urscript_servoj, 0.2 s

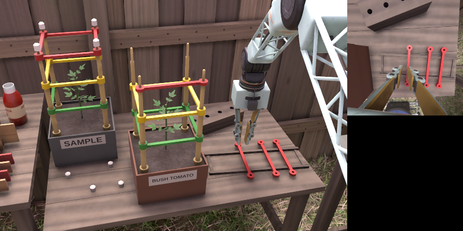R joints 69 66 70 0 44 0, 371 -900 124, 0 2 -100, -93 -36 0, 21. Torso joints 166. Base. Camera 289 210 1000, 26 -77 -58, -95 -33 1
servoj([1.2096, 1.1573, 1.2301, 0.0058, 0.7705, -0.0068])
rq_move(225)
set_torso([0.166])
set_base([0.000, 0.000, 0.0000])

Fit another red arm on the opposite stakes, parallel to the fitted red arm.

servoj([1.2221, 1.2050, 1.2140, 0.0051, 0.7230, -0.0868])
